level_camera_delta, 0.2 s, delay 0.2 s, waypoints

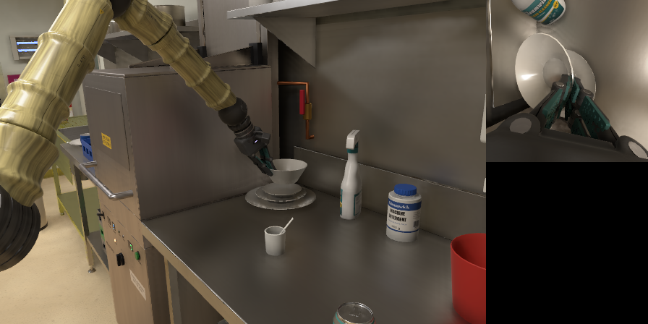R 65 371 1243, 44 86 25, -74 51 -43, 5. Camera 1425, -1 27 96, 100 4 0

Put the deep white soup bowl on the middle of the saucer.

R504519557501475499495
